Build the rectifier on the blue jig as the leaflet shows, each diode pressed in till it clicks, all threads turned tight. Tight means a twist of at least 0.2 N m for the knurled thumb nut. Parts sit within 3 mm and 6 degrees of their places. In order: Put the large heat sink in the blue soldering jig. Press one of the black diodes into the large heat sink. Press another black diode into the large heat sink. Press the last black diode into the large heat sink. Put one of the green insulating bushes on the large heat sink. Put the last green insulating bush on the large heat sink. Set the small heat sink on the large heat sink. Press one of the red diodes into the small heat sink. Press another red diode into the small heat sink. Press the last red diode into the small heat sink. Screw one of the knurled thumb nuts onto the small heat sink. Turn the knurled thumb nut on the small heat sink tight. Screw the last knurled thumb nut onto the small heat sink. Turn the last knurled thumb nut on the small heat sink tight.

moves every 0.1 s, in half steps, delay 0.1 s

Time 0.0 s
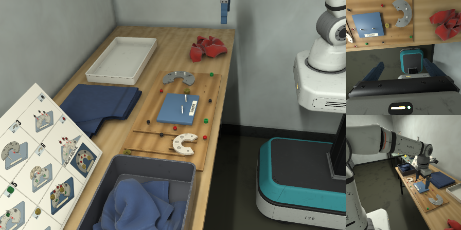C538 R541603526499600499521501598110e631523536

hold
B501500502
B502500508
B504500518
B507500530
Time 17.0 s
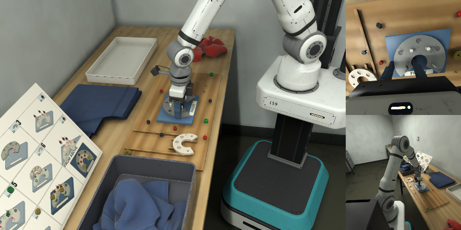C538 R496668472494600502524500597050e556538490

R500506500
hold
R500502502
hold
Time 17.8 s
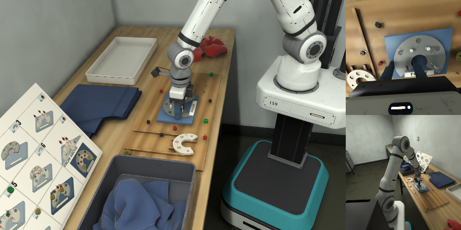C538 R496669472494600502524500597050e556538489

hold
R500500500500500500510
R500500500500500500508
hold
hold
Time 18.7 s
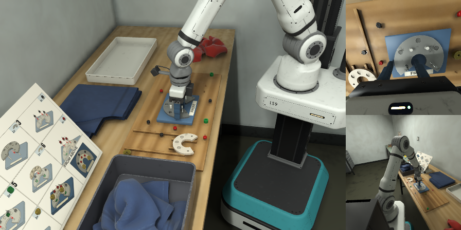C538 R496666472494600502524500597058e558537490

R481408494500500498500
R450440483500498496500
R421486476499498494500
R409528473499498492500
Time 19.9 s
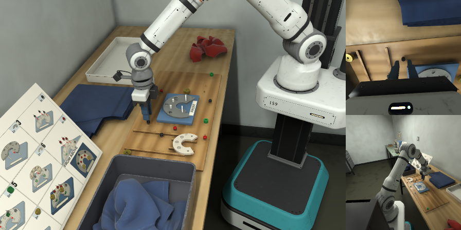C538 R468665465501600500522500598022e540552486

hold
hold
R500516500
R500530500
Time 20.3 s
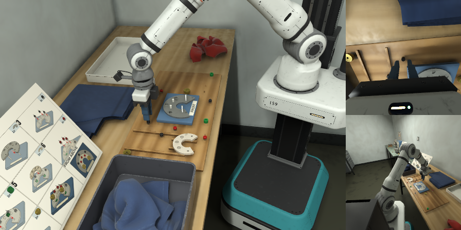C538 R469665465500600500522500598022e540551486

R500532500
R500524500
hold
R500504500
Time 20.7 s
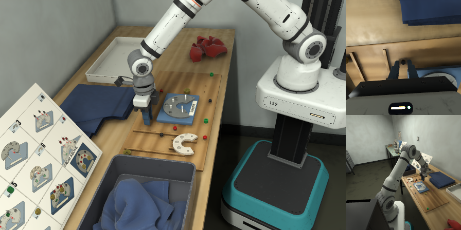C538 R468671465500600500522500598022e537554486

hold
R500500500500500500478
hold
hold
hold
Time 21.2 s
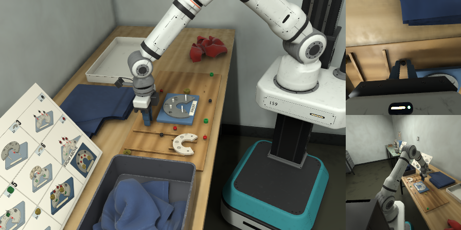C538 R468672465500600500522500598014e537554486

hold
hold
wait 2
R502476504
R509456511
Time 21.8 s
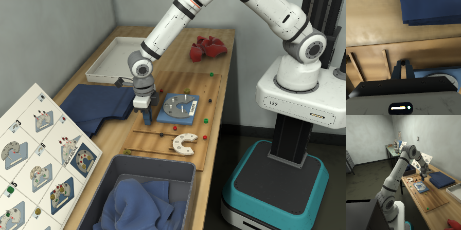C538 R468671465500600500522500598011e537554486

R525448530
R541458548
R551468563
R555480569
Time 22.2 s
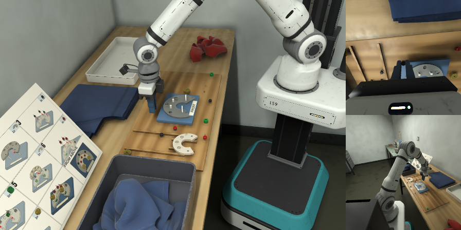C538 R474662472500600500521500598011e544547490

R553494563
R543504552
R528514533
R512522515
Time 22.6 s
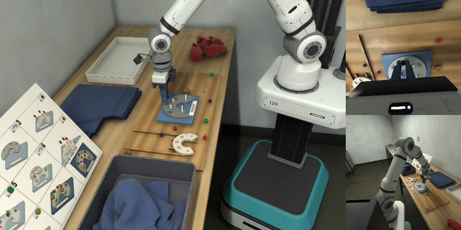C538 R484661485500600500522500598011e551540496

R502522504
R500514500
R500506500
hold
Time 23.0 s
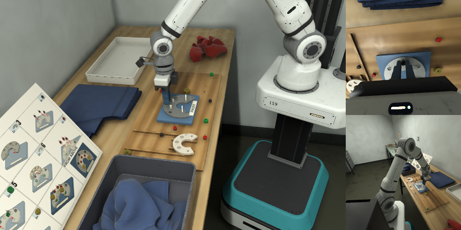C538 R485665486500600500522500598011e550541497

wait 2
R500502500
R500506500
R500508500
R500510500
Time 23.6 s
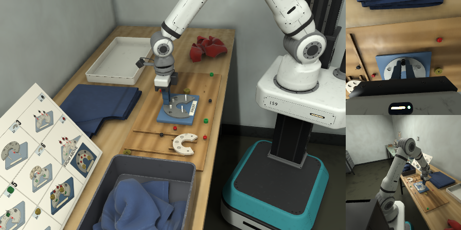C538 R485666486500600500522500598011e550541497

R500512500
R500514500
R500518500
R500522500
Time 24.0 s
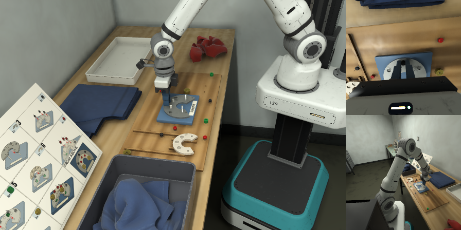C538 R485667486500600500522500598011e549542496

hold
hold
R500510500
R500504500
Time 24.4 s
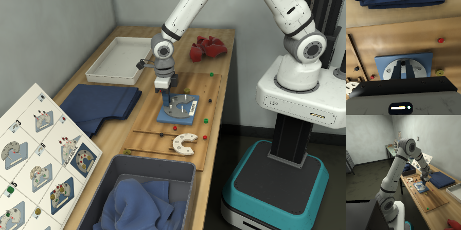C538 R485667486499600500522500598011e548542496

R500502500
hold
hold
R500502500500500500510
R500502500500500500507
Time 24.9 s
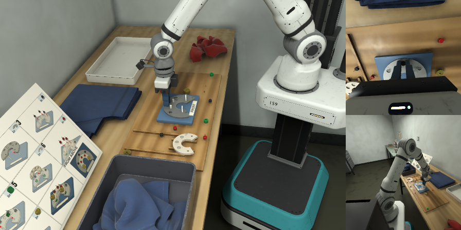C538 R485667486500600500522500598011e549542496

hold
hold
R502482500
R504454502
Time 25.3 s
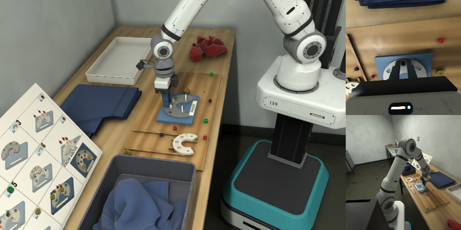C538 R485667486500600500522500598018e549542496

R526438503500500500504
R561440510
R592460513
R608484515
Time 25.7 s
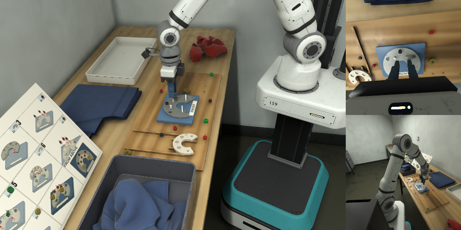C538 R493656487499600500522500598022e558535498

R614502514
R616506514
R606514515
R590532517
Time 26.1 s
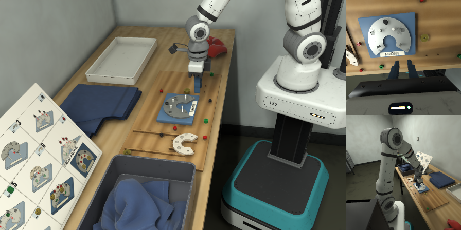C538 R517656490499600500522500598022e575528500

R558544514
R521544510
R498532504
hold
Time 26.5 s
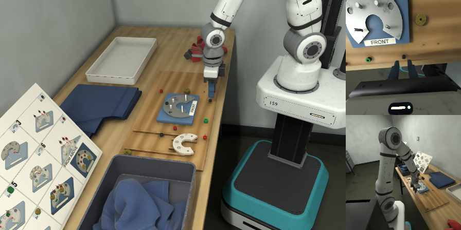C538 R526664493500600500522500598022e577527501

R498502500
hold
hold
R500500500
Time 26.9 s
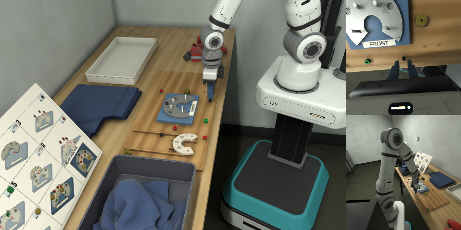C538 R526665493500600500522500598022e575528501

R500502500
R498516502
R496530504
R498532504
R500522502
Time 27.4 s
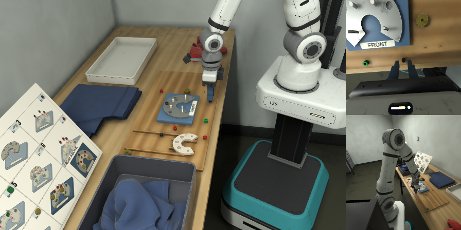C538 R526668493500600500522500598022e571529500

R500512500
hold
hold
R502498500500500500478
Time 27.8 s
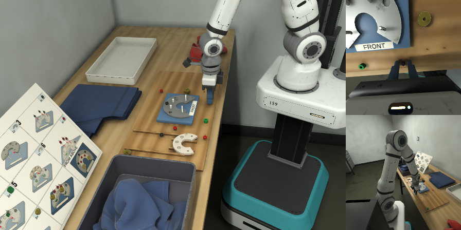C538 R525672494500600500522500598022e568531500

hold
R500500500
hold
hold
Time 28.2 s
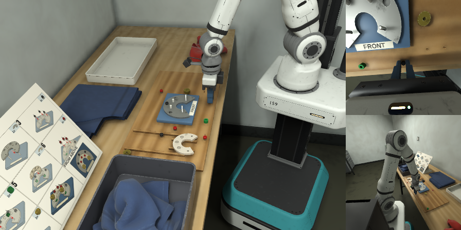C538 R526671494500600500522500598011e568530500

hold
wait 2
R496470500
R486442501
R456434504
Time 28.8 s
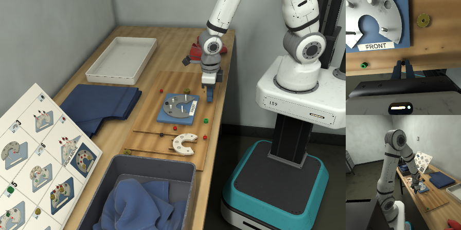C538 R525668494500600500522500598011e570530500

R424446506
R398464506
R392480509
R396502509
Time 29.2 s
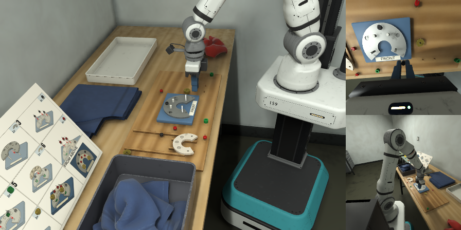C538 R509657495500600500522500598011e571529502

R410518507
R446530503
R480534502
R498528500
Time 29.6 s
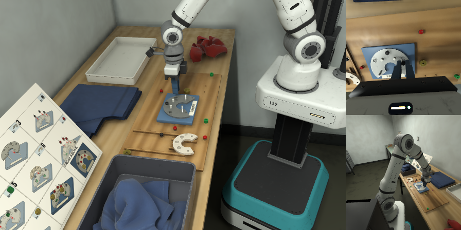C538 R493662496500600500522500598011e558535502

R500516500
R500508500
hold
hold
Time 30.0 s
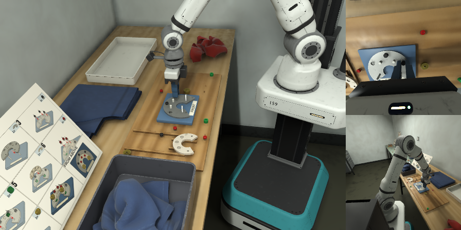C538 R493665496500600500522500598011e555537501

hold
R500502500
R500506500
R500508500
R500510500
R502512500
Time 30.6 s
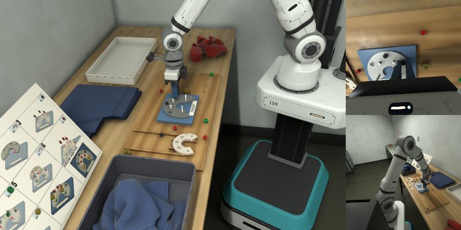C538 R493666496500600500522500598011e554538501

R502514500
R502518500
R502522500
R500522500
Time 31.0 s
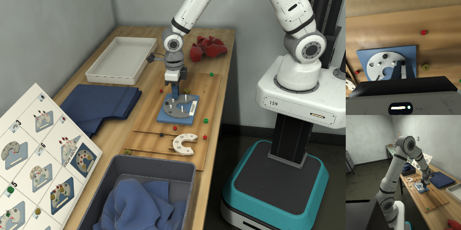C538 R493667496499600500522500598011e554538501

R500520500
R502510500
R502502500
R502500500
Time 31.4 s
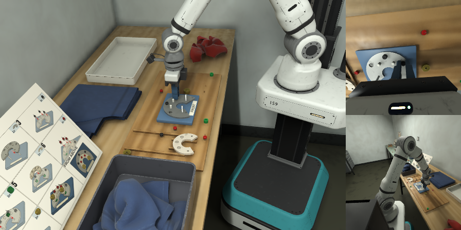C538 R493667496499600500522500598011e553538501

hold
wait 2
R500500500500500498510
R500500500500500498507
hold
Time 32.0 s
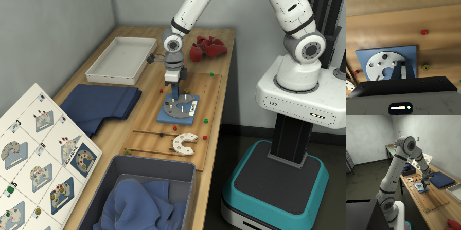C538 R493667496500600500522500598013e553538501

hold
R500486498
R500460496
R494444477500520502504
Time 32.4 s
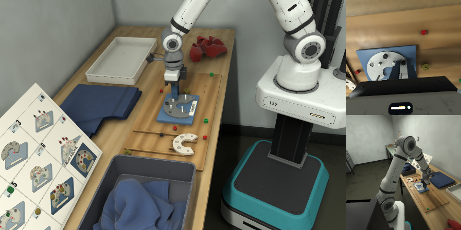C538 R493665496500600500522500598018e554538501

R484448443500552502500
R475466414500578500500
R471488396500592500500
R471500392500596500500
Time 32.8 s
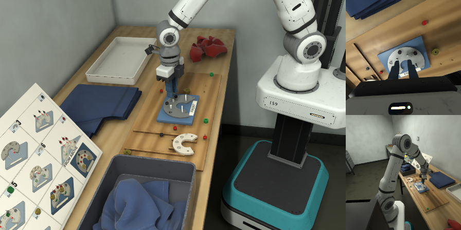C538 R490656483500600500558500581022e558536497

R471506390500596500500
R471506390500596500500
R471506390500596502500
R474514402500588502500
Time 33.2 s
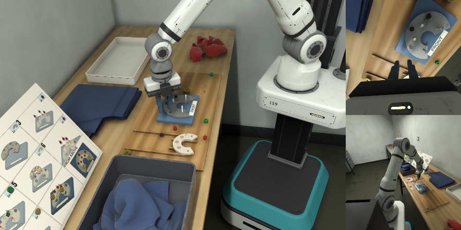C538 R484657460501600501597499525022e553541487

R478528420498574502500
R487536451498552500500
R496536484
R502526504
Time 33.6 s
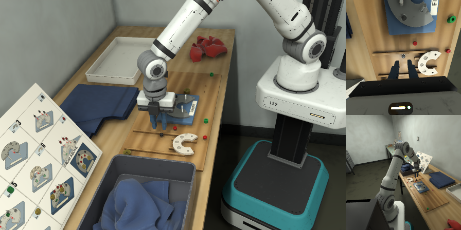C538 R480663445501600500598500479022e547548478

hold
hold
R500498500500502502500
hold
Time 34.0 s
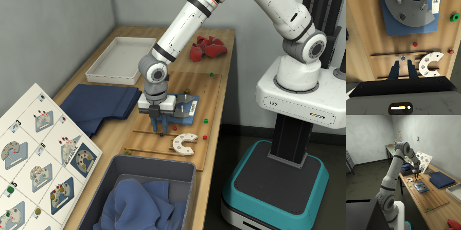C538 R480665446500600500598500479022e546549477

R500500500500500500500
R500508502
R500524504
R502532504
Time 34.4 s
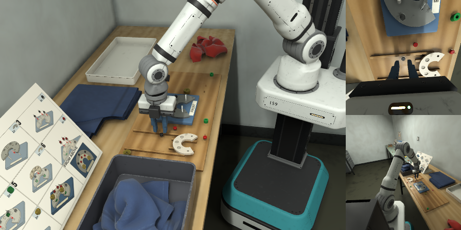C538 R480666446500600500598500478022e546549477

R502528502
R500518500
hold
hold
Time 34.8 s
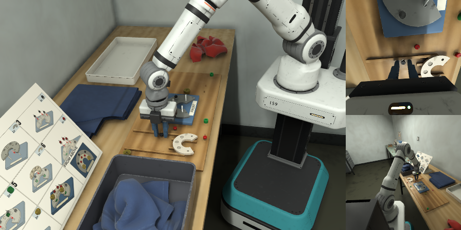C538 R480672447500600500598500478022e543551476

R502498500500500500478
hold
R500500500
hold
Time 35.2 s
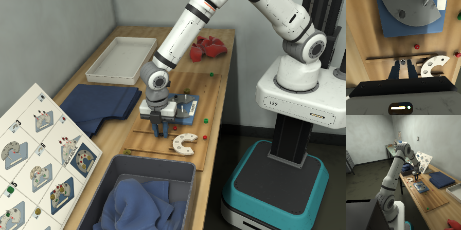C538 R481671447500600500598500478016e543551476

hold
hold
hold
hold
R502478504
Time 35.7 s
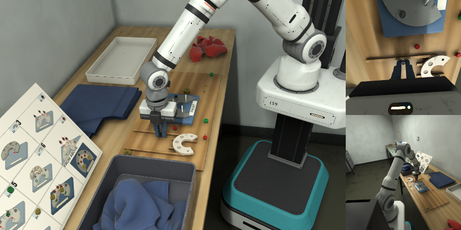C538 R480671447500600500598500478011e543552476

R503456514
R512448537
R518456562
R522468580
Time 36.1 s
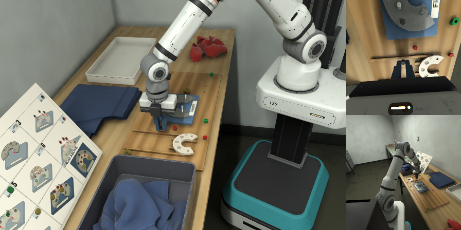C538 R481665450500600500598500478011e547547479

R525480584
R524494578
R521504564
R512514541
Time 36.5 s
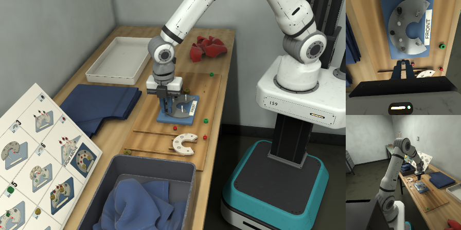C538 R486660467500600500598500478011e553540488

R506522519
R500522504
R500514500
R500506500
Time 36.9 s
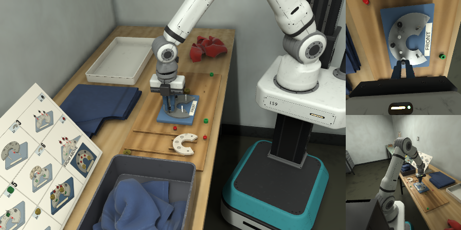C538 R488664472500600500598500478011e552541490

hold
hold
hold
R502502500
R502506500
